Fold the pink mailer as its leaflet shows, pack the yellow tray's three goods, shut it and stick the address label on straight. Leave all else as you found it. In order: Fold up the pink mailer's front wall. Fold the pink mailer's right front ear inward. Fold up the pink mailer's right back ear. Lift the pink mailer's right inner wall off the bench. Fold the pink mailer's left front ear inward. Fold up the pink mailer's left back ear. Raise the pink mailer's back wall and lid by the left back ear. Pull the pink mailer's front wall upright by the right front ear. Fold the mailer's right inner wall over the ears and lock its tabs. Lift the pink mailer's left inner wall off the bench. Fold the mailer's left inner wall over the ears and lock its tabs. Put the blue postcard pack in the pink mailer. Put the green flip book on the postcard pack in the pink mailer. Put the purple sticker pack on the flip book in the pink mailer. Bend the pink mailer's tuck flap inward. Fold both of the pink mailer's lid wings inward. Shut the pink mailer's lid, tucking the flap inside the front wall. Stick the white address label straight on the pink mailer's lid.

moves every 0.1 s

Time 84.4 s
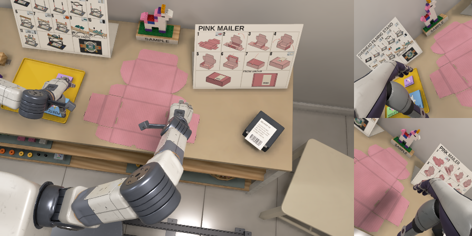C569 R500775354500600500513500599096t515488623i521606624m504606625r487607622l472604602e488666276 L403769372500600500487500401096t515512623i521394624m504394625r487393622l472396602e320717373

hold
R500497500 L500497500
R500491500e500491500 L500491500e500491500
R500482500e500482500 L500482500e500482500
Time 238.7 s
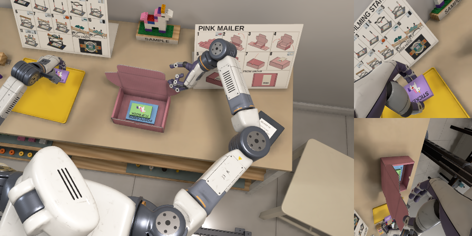C569 R498765396414537535496564423040t515519624i523574625m506574625r490540566l478539559e554730319 L379803416500600502474502403049t514489624i524424626m507424625r490458556l478458551e329763322

L537490472499498500500
L544495468499498500500
L547497466500497500500
L546498466500497500500
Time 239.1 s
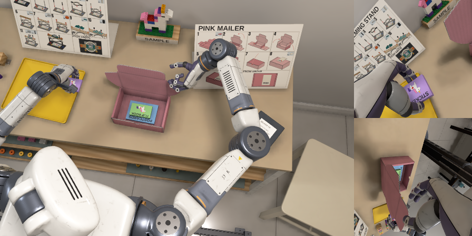C569 R498765396414537535496564423040t515519624i523574625m506574625r490540566l478539559e554730319 L397801403500600502478502403049t514489624i524424626m507424625r490458556l478458551e333768320

L547498467
L547498470499498500500e525517504
L548499475500498500500e530517507
L547500480
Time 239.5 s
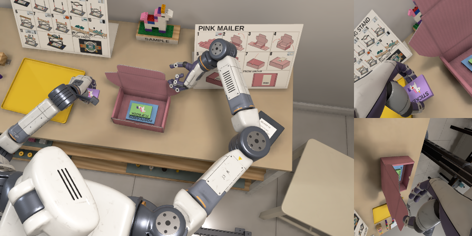C569 R498765396414537535496564423040t515519624i523574625m506574625r490540566l478539559e554730319 L416800392500600503481503402049t514489624i524424626m507424625r490458556l478458551e343775321

L545501485
L545502489499500500500
L545503492
L546503494
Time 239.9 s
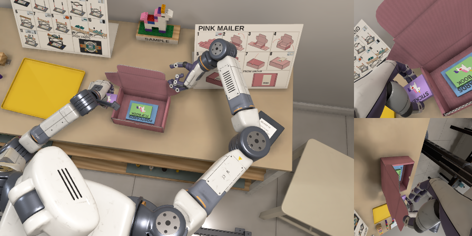C569 R498765396414537535496564423040t515519624i523574625m506574625r490540566l478539559e554730319 L434801388500600502481502402049t514489624i524424626m507424625r490458556l478458551e358781325

L546503495
L547503495
L546503495e538503509
L546502495
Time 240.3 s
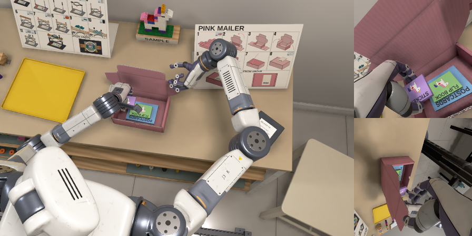C569 R498765396414537535496564423040t515519624i523574625m506574625r490540566l478539559e554730319 L453802386500600502481502402049t514489624i524424626m507424625r490458556l478458551e375784329

L545502495
L537502496
L519501497
hold
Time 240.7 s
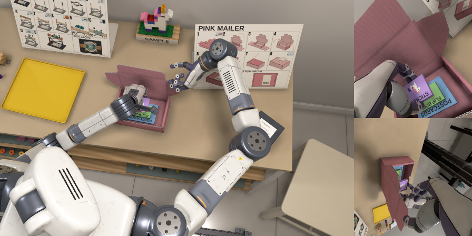C569 R498765396414537535496564423040t515519624i523574625m506574625r490540566l478539559e554730319 L465803384500600502481502402049t514489624i524424626m507424625r490458556l478458551e387784330

hold
hold
hold
Li500509498m499510498r500499500
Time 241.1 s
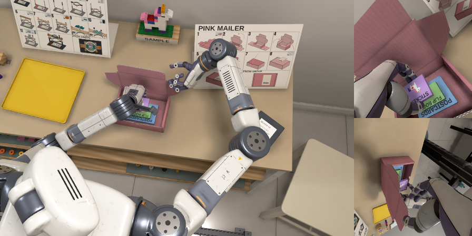C569 R498765396414537535496564423040t515519624i523574625m506574625r490540566l478539559e554730319 L465803384500600502481502402049t514489624i524424626m507424625r490458556l478458551e387784330

L500506500
L500517500
L500527500
L499530500
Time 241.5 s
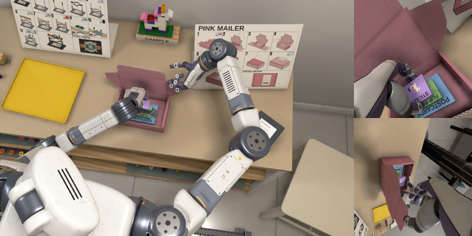C569 R498765396414537535496564423040t515519624i523574625m506574625r490540566l478539559e554730319 L465810384500600501481501402049t514489624i524424625m506424625r490457556l478458551e386785328

L500526500
L500521500
L500514500
L500511500
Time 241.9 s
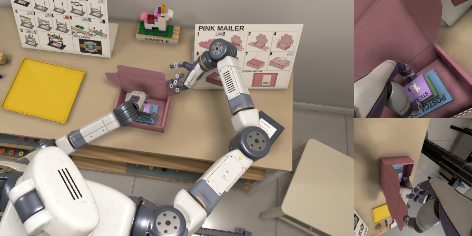C569 R498765396414537535496564423040t515519624i523574625m506574625r490540566l478539559e554730319 L465818384500600502481502402049t514489624i524424625m506424625r490457556l478458551e385787326

L500508500e497500500
hold
hold
hold
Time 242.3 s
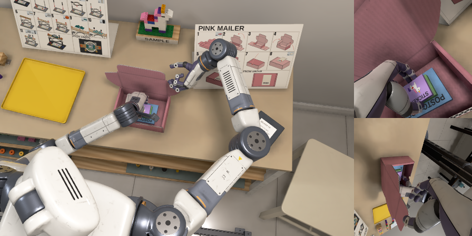C569 R498765396414537535496564423040t515519624i523574625m506574625r490540566l478539559e554730319 L465819384500600502481502402049t514489624i524424625m506424625r490457556l478458551e385787326

R492504502499500500500 L500502500
R483508504498500500500 L500504500
R477510505 L500506500
R477510504 L499508500
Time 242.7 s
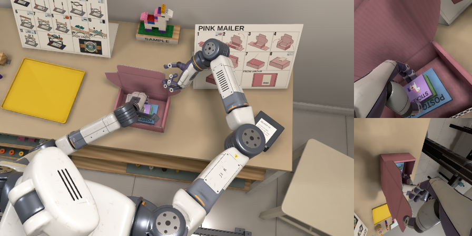C569 R491767397414537534496563422040t515519624i523574625m506574625r490540566l478539559e551731321 L465820385500600502481502402049t514489624i524424625m506425625r490457556l478458551e385787325

R477509504 L499508500500500500500
R479508503
R487505503
R495503502
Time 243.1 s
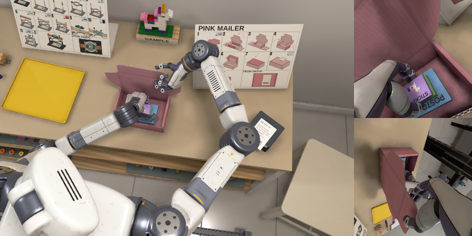C569 R484770398414537534496563422040t515519624i523574625m506574625r490540566l478539559e548733323 L465820385501600502481502402049t514489624i524424625m506425625r490457556l478458551e385787325

hold
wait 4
R501501502
hold
R501501502
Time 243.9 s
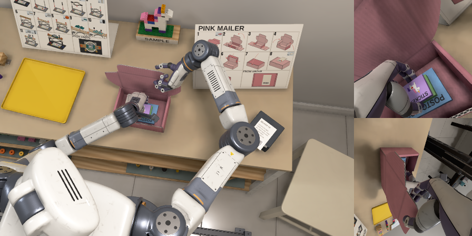C569 R484770398414537534496563422040t515519624i523574625m506574625r490540566l478539559e548733323 L465820385501600502481503402049t514489624i524424625m506425625r490457556l478458551e385787325

hold
hold
hold
R499501498508500499500t500505500i500496500m500495500
R499501495515500497500e519500483
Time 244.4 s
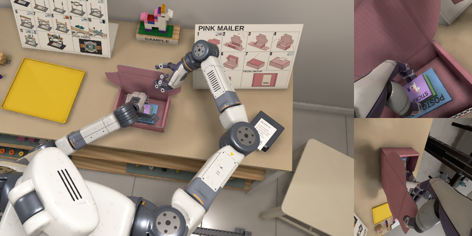C569 R484770398414537536497565425038t515520624i523573625m506573625r490540566l478539559e549734322 L465820385501600502481502402049t514489624i524424625m506425625r490457556l478458551e385787325

R500502494519499495500t500505500i500496500m500495500e521498481
R500501495519497494500t499500500i501500500m501500500
R499502496519496493500t500504499i500498499m500498499r500500499
R499503496519496493500t501511498i499495499m500495499r500500497l501501498
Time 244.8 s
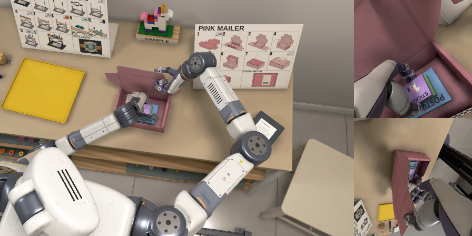C569 R484771396415533542505583445030t515524624i524570625m507569625r490540566l478539559e556733315 L465820385501600502481503402049t514489624i524424625m506425625r490457556l478458551e385786325

R499503495519497493500t501518495i499491498m499491497
R500503495519497493500t500510498i500495499m500496499r500500497l501501497
R500504496519497493500i500493499m500497500r500500497
R500504496519498492500t498504499i500492499m500499500r500500497l500500498
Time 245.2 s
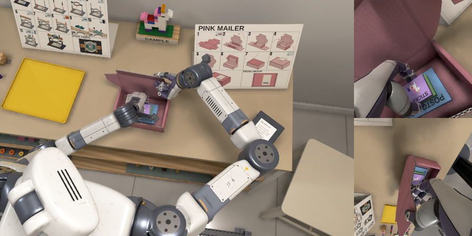C569 R483771394416529547515594469018t518532623i523568625m506563623r490540562l479540556e561734309 L465820385501600502481503402049t514489624i524424625m506425625r490457556l478458551e385787325

R500505496518499491500t497507499m500498500r500500497l500500498
R500505497518500490500t496506499i500495499m500499500r500500497l500500498
R499506497518500490500t495502499i501497499m500501500l500501498
R499506497519499491500t494500500i501498500m500503501r500501497l500501498
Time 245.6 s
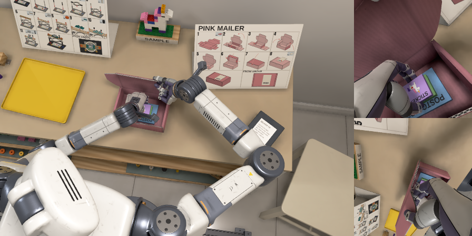C569 R483773392419527553528596493017t518531623i523566625m506561623r490540559l479540554e564734304 L465820385501600502481503402049t514489624i524424625m506425625r490457556l478458551e385786325

R500506497519500491500t495499500i501500500r500501499
R500506498519501490500t495499500m500503501 Lt503479497i499509499
R499506498519501490500t497500500r500500502l500499502e499522487
R499507498519501490500m500502501r500500503e496532484
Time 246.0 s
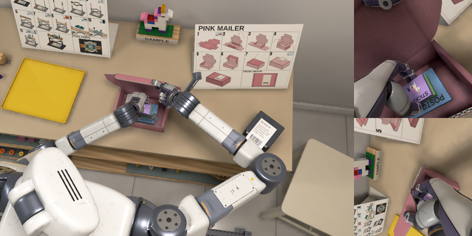C569 R483775391422522559539590518022t518528624i523566625m506565624r490541558l478541553e566739299 L465820385501600503481503402049t515489624i524424625m506425625r490457556l478458551e385787325

R499507499519502491500t497500500r500500503l501499503e493537482
R499507499519503492500r500500503l501499503e490540479
R499508499519503493500i501501500m500501500e485545475
R499509499520504494500t496500500r500500502l500500502e481548471
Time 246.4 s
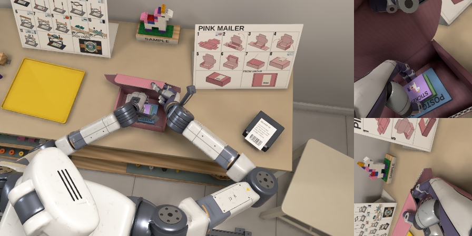C569 R482777390426514566549578539023t519527624i523565625m506566625r490541562l479539557e562754291 L465820385501600503481503402049t515488624i524424625m506425625r490457556l478458551e385787325

R499510499521504495500e478547469
R499510499521504496500i501502501r500499501e474546468
R500510500520504496500t496501500e468546465
R500510501520503496500i501502501e461546464
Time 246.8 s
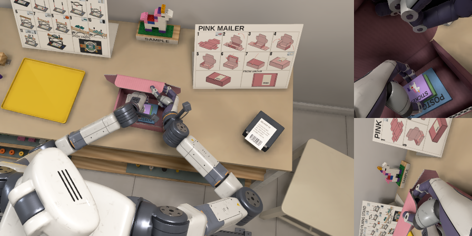C569 R482779389429499571555562556023t519527624i523565625m506567625r491540564l479540558e553772278 L465820385501600503481503402049t515488624i524424625m506424625r490457556l478458551e385787325

R500510502520502495500e453544463
R500511502520501495500e445542463
R501511503520501496500e437539466
R501511503520501496500r500500501e430534472
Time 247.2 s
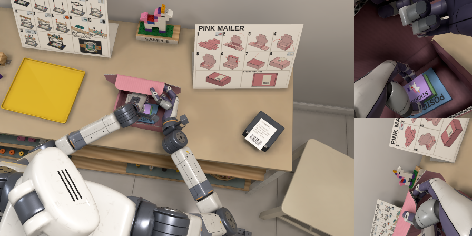C569 R482781389429483569559540570023t519528624i523565625m506565625r491540564l479540558e534788264 L465820385501600503481503402049t515488624i524424625m506424625r490457556l478458551e384787325

R501511504520501496500t496500500l500500501
R502511505520501496500i500499500m500501501
R502511505520501496500e440513501
R503511504519501497500i500499500m500503501e451507508
